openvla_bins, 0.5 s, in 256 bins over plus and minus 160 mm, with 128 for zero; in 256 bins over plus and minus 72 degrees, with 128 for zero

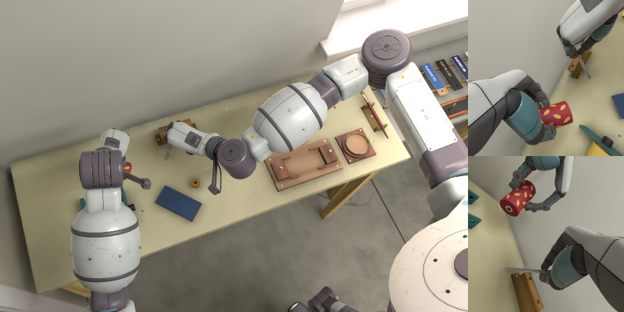R -168 -60 1220, -32 -15 93, -81 -46 -36, 0, tips 21 48 153, 26 69 155, 9 56 78. L -327 18 1121, -35 40 84, -6 89 -45, 44, tips 21 -25 153, 30 -88 154, 6 -91 154. Base. Camera 1237, 8 -40 -91

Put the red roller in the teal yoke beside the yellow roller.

119 155 133 101 125 151 1 128 128 128 128 128 128 128 128 128 111 140 121 118 144 99 62 128 128 128 128 128 128 128 128 128 128 128 128
